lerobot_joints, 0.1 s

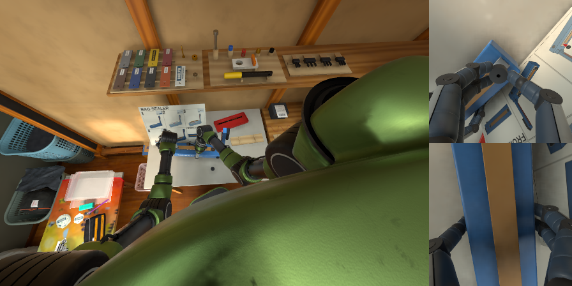R joints -9 4 71 31 -91 29, 474 -83 43, 30 19 -94, 84 -52 17, 81, tips 0 -50 145, 12 48 146, -12 47 147. L joints -25 9 78 -25 -54 -140, 545 43 112, 0 1 -100, 99 11 0, 18, tips 0 17 145, 12 -19 146, -12 -17 146. Torso joints 815. Base. Head -27 66. Camera 87 -29 997, 36 -19 -91, -46 -89 0
{"right_j1.pos": -8.9, "right_j2.pos": 4.5, "right_j3.pos": 71.2, "right_j4.pos": 31.0, "right_j5.pos": -91.2, "right_j6.pos": 28.7, "right_grip.pos": 64, "right_thumb_x.pos": 0.0, "right_thumb_y.pos": -50.2, "right_thumb_z.pos": 145.3, "right_index_x.pos": 11.5, "right_index_y.pos": 48.2, "right_index_z.pos": 146.5, "right_middle_x.pos": -11.5, "right_middle_y.pos": 47.5, "right_middle_z.pos": 146.6, "left_j1.pos": -25.4, "left_j2.pos": 8.9, "left_j3.pos": 78.0, "left_j4.pos": -24.9, "left_j5.pos": -54.2, "left_j6.pos": -139.7, "left_grip.pos": 14, "left_thumb_x.pos": 0.0, "left_thumb_y.pos": 17.0, "left_thumb_z.pos": 145.2, "left_index_x.pos": 11.5, "left_index_y.pos": -18.5, "left_index_z.pos": 146.3, "left_middle_x.pos": -11.5, "left_middle_y.pos": -17.4, "left_middle_z.pos": 146.4, "t1.pos": 814.8, "forward.pos": 0.0, "left.pos": 0.0, "turn_left.pos": 0.0, "pan.pos": -27.3, "tilt.pos": 66.0}

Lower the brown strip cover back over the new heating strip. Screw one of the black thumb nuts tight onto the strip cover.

{"right_j1.pos": -8.9, "right_j2.pos": 4.4, "right_j3.pos": 71.3, "right_j4.pos": 31.0, "right_j5.pos": -91.1, "right_j6.pos": 28.8, "right_grip.pos": 53, "right_thumb_x.pos": 0.0, "right_thumb_y.pos": -33.5, "right_thumb_z.pos": 145.1, "right_index_x.pos": 11.5, "right_index_y.pos": 37.3, "right_index_z.pos": 146.3, "right_middle_x.pos": -11.5, "right_middle_y.pos": 36.4, "right_middle_z.pos": 146.4, "left_j1.pos": -25.9, "left_j2.pos": 9.6, "left_j3.pos": 76.5, "left_j4.pos": -25.5, "left_j5.pos": -53.8, "left_j6.pos": -138.3, "left_grip.pos": 2, "left_thumb_x.pos": 0.0, "left_thumb_y.pos": 8.6, "left_thumb_z.pos": 142.1, "left_index_x.pos": 11.5, "left_index_y.pos": -10.7, "left_index_z.pos": 143.5, "left_middle_x.pos": -11.5, "left_middle_y.pos": -10.4, "left_middle_z.pos": 143.9, "t1.pos": 814.8, "forward.pos": 0.0, "left.pos": 0.0, "turn_left.pos": 0.0, "pan.pos": -27.3, "tilt.pos": 66.0}
